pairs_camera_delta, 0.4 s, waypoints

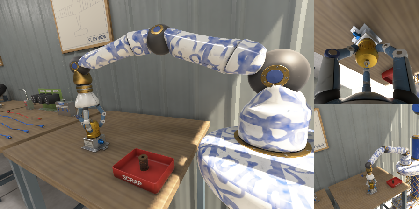R -277 95 634, 8 97 24, 95 0 -32, 47, tips 0 -31 146, 28 16 146, -27 16 146. Base. Camera 1171, -8 -97 -25

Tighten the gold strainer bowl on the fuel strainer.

position x=+0 y=-1 z=+0 rotation rx=+3.2 ry=+38.4 rz=+9.3 grip=-15 thumb thumb_x=+0 thumb_y=+33 thumb_z=-17 index index_x=-40 index_y=-23 index_z=-27 middle middle_x=+39 middle_y=-22 middle_z=-26 | base forward=+0 left=+0 turn_left=+0.0
